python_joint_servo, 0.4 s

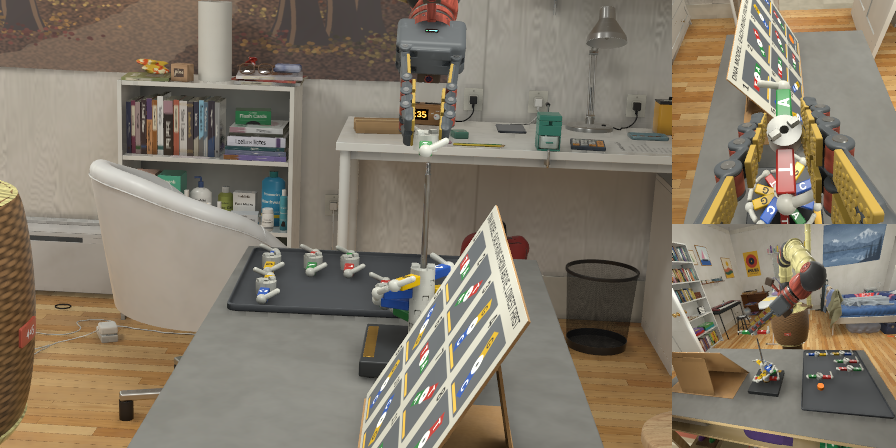R joints -16 27 50 33 129 -91 116, 734 -24 319, -2 -82 -57, -100 2 1, 30. Torso joints 291. Camera 696 -1428 527, -5 97 -24, 100 6 3
arm.servo_j([-0.277, 0.471, 0.877, 0.583, 2.245, -1.595, 2.024])
arm.gripper.move(0.030)
torso.move(0.291)

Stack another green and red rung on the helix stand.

arm.servo_j([-0.285, 0.511, 0.866, 0.565, 2.246, -1.590, 2.039])
arm.gripper.move(0.000)
